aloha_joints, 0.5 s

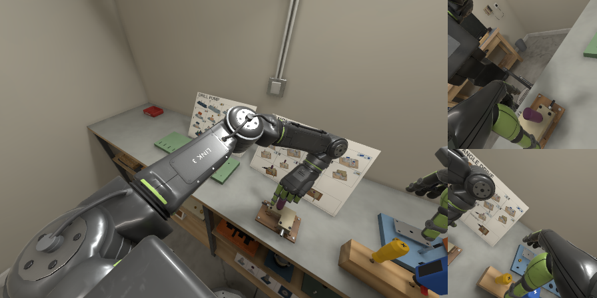R joints 91 52 -65 122 -111 97 -117, 457 -193 314, 0 0 -100, 100 0 0, 96, tips 15 -12 123, 21 106 124, 4 106 125, -13 107 122, -28 104 102. L joints 97 -1 -118 53 129 -106 -155, 466 47 136, -1 0 -100, 92 -40 -1, 71, tips 15 12 123, 15 -105 124, 6 -44 75, -10 -40 66, -21 -39 60. Torso joints 469. Base. Head 36 40. Camera 93 47 608, 62 45 -64, 58 -81 0
[1.689, -0.024, -2.066, 0.926, 2.259, -1.844, -2.704, 0.74, 0.015, 0.012, 0.123, 0.015, -0.105, 0.124, 0.006, -0.044, 0.075, -0.010, -0.040, 0.066, -0.021, -0.039, 0.060, 1.585, 0.909, -1.130, 2.123, -1.931, 1.696, -2.036, 1.00, 0.015, -0.012, 0.123, 0.021, 0.106, 0.124, 0.004, 0.106, 0.125, -0.013, 0.107, 0.122, -0.028, 0.104, 0.102, 0.469, 0.000, 0.000, 0.000, 0.620, 0.697]

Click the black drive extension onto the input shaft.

[1.747, 0.081, -2.074, 1.055, 2.319, -1.804, -2.646, 0.51, 0.015, -0.005, 0.125, 0.015, -0.088, 0.126, 0.006, -0.043, 0.074, -0.010, -0.040, 0.066, -0.021, -0.039, 0.060, 1.588, 0.906, -1.129, 2.122, -1.929, 1.700, -2.035, 1.00, 0.015, -0.012, 0.123, 0.021, 0.106, 0.124, 0.004, 0.106, 0.125, -0.013, 0.107, 0.122, -0.028, 0.104, 0.102, 0.468, 0.000, 0.000, 0.000, 0.622, 0.697]
